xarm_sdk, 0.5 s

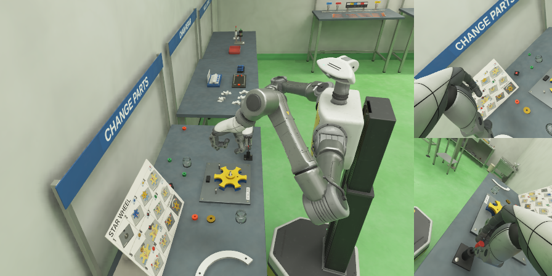R 461 -61 86, -1 3 -100, -16 99 3, 5, tips 17 39 133, 25 62 135, 7 59 135, -11 45 61. L 417 507 473, 0 0 -100, -100 0 0, 33, tips 14 -17 124, 16 -84 126, 6 -47 80, -11 -44 71. Base. Camera 185 1274 1070, 30 -77 -56, -94 -34 -5
right.set_servo_cartesian([461.0, -61.4, 85.5, 178.4, -0.1, -171.1])
right.set_gripper_position(44)
right.move_thumb(16.7, 39.0, 133.4)
right.move_index(25.3, 62.4, 135.3)
right.move_middle(6.8, 58.7, 135.0)
right.move_ring(-10.6, 45.2, 61.0)
left.set_servo_cartesian([416.6, 507.5, 473.4, 179.9, -0.1, -90.0])
left.set_gripper_position(268)
left.move_thumb(13.9, -16.6, 124.4)
left.move_index(16.3, -84.3, 125.8)
left.move_middle(6.4, -46.9, 80.3)
left.move_ring(-10.8, -43.6, 71.4)
base.move(0.0, 0.0, 0.0)

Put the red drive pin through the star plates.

right.set_servo_cartesian([464.5, 23.3, 110.7, 178.5, -0.1, -162.5])
right.set_gripper_position(0)
right.move_thumb(16.7, 47.1, 131.5)
right.move_index(24.6, 57.2, 133.5)
right.move_middle(6.7, 55.7, 133.7)
right.move_ring(-10.6, 46.9, 60.2)
left.set_servo_cartesian([416.9, 507.4, 473.3, 179.9, -0.1, -90.0])
left.set_gripper_position(265)
left.move_thumb(14.4, -16.5, 124.3)
left.move_index(16.2, -84.5, 125.9)
left.move_middle(6.4, -46.9, 79.5)
left.move_ring(-10.8, -43.5, 70.8)
base.move(0.2, 0.0, 0.0)
